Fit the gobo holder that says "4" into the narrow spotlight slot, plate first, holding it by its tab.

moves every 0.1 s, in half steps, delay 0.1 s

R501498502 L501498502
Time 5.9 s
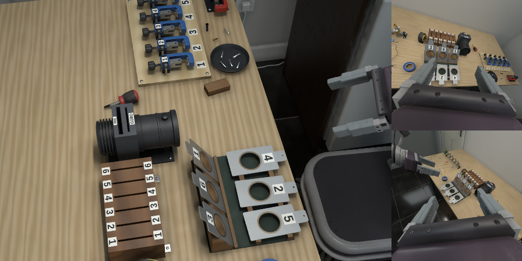C554 R564676474460549423409475532094e625591531 L564703410414550509501484599094e627608418

B499502497
B498507488
B495513475
B493520462
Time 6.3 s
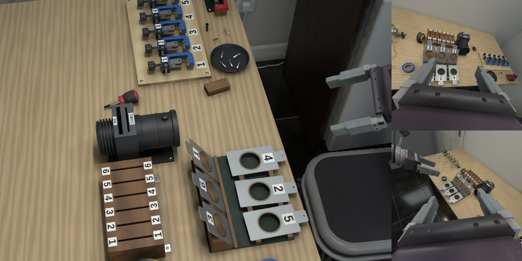C554 R565676476457549424410475535094e628590530 L562703412414550512504484599094e625608417

B491527451
B490533441
B488537433
B487540426
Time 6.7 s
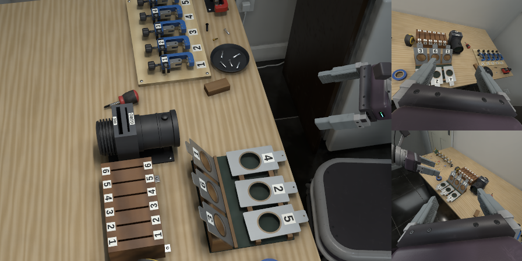C554 R569676479445549432417475549094e640590522 L556703416417550526520484597094e619608411

B487542422
B487544421
B487544421
B487542423
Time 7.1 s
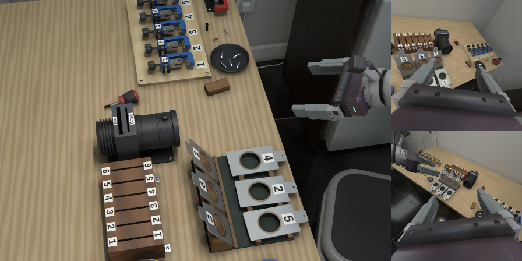C554 R576676482431549447430475567094e655590508 L549703424425550544542484589094e609608405

B488539428
B489535435
B490531444
B492525454
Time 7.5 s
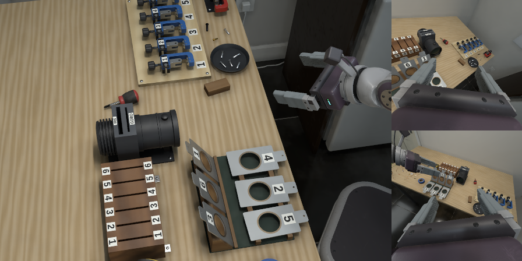C554 R582676483422549461444475579094e664590494 L544703432435550558558484580094e599608401

B494519465
B496512478
B498505490
hold
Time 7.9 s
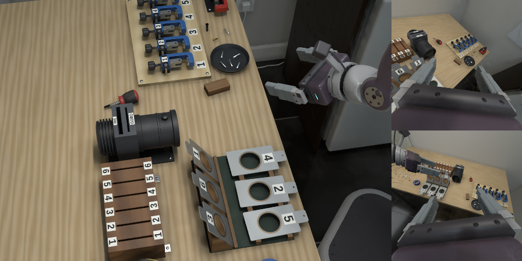C554 R584676484419549467450475583094e667590489 L542703435439550562564484575094e596608401

hold
hold
hold
hold
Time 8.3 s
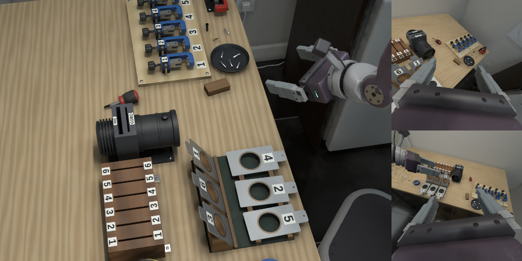C554 R584676484419549467450475583094e667590489 L543703436439550562564484575094e596608401

L506508498499498496496
L513520501498496490492
L521538502496492481500
L528556505495488475495
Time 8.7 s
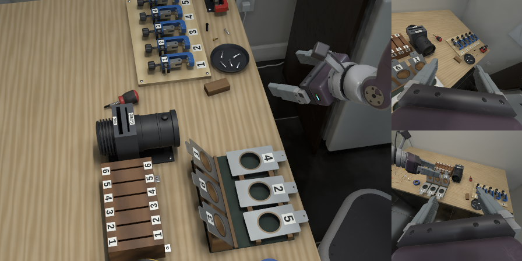C554 R584676484419549467450475583094e667590489 L545708436441555560560480577086e594609402

L534570503491484472500
L536576502488482472496
L536580499485478474500
L536582499484474477496
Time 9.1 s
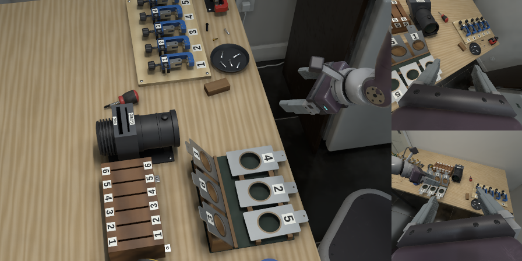C554 R584676484419549467450475583094e667590489 L551724436447570547545476586077e590615408

L535582498483472485500
L532580497482470491496
L528576495482468495500
L524572496482466498495
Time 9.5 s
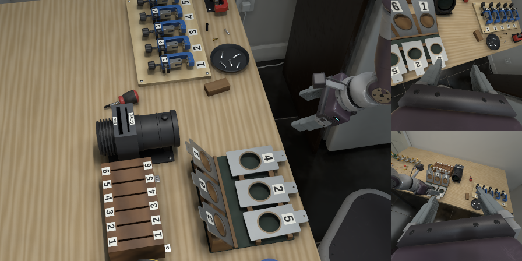C554 R584676484419549467450475583094e667590489 L558742436445579527523483596069e588626421

L521568495483466504500
L515564494484466509496
L510560493485466510500
L505554494488468511496
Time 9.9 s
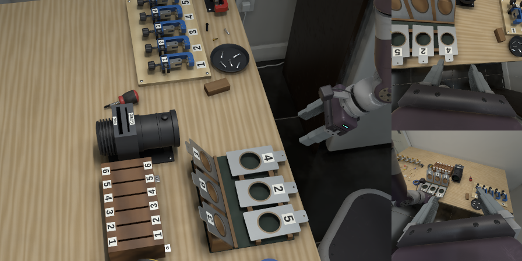C554 R584676484419549467450475583094e667590489 L561756435438579504499495600060e591641439

L503544493491472511500
L498534494492476510496
L496522498496484508500
L496512498498490504500
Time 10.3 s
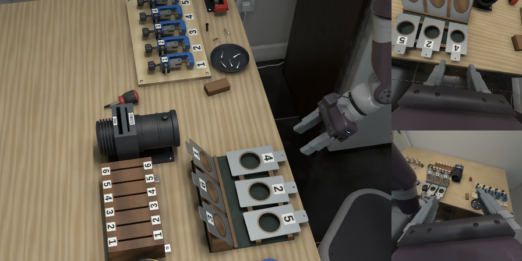C554 R584676484419549467450475583094e667590489 L561764434434574488482500598052e594652448

L499504498499496503500
hold
hold
hold
hold
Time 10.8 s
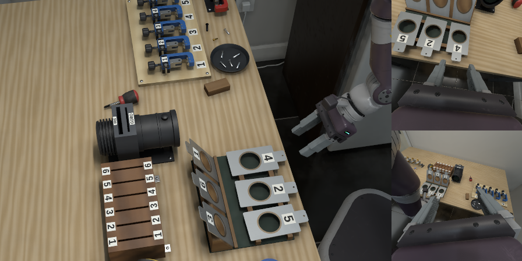C554 R584676484420549467450475583094e667590489 L560765434433573487480500598052e594653449

hold
hold
L502498499
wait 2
L492506496
L483516493500498500495
L473528492
L465536492498500501497
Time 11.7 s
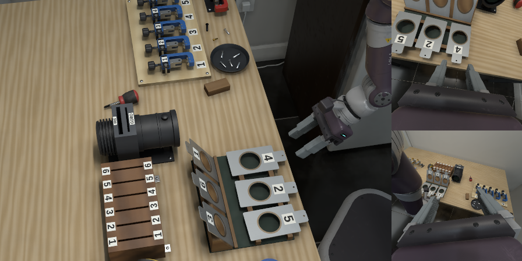C554 R584676484419549467450475583094e667590489 L557768433433573486480500598047e591657447

L465536492
L471532493500500500497
L479522495
L489512495
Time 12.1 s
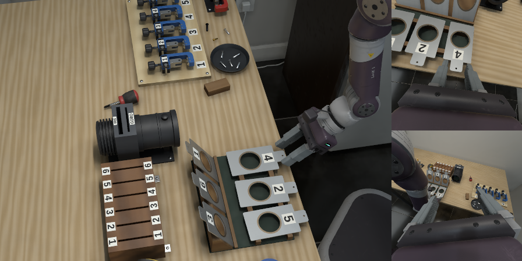C554 R584676484420549467450475583094e667590489 L550775431433573486479501598041e585664444

hold
hold
hold
L500500500500500500460
hold
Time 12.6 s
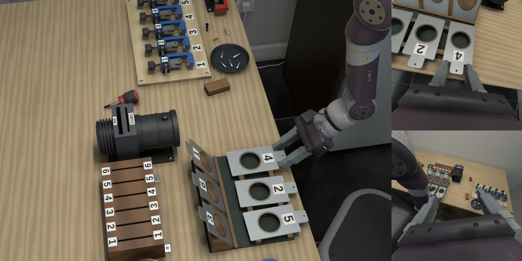C554 R584676484420549467450475583094e667590489 L550776431433573486480500598035e585664444

L502498499
hold
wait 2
L502480499
L502458499503498501500
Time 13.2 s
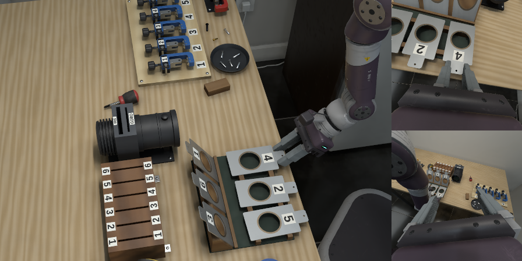C554 R584676484420549467450475583094e667591489 L550775431433573486480501598029e585663444

L500432500509490503500
L497416499516480506500
L493408500522474507500
L487410499525472507500
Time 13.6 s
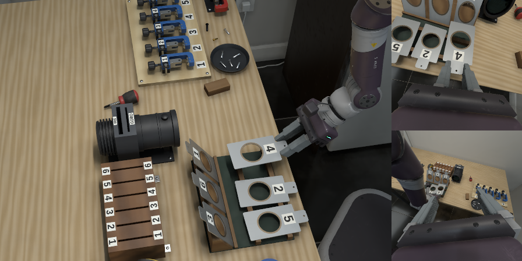C554 R584676484420549467450475583094e667590489 L549761431433573486471491595029e587647441

L477412499527472508500
L471416501527472508500
L462422502525470507500
L457428501525470507500
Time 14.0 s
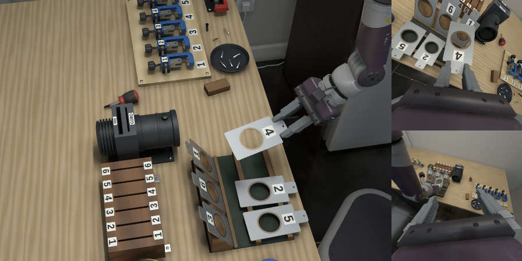C554 R584676484420549467450475583094e667591489 L544743431433573487453472584029e589630435

L449434504526472506500
L445438504526472506500
L442446504526472509500e503468476
L439452503526472509500e498480480
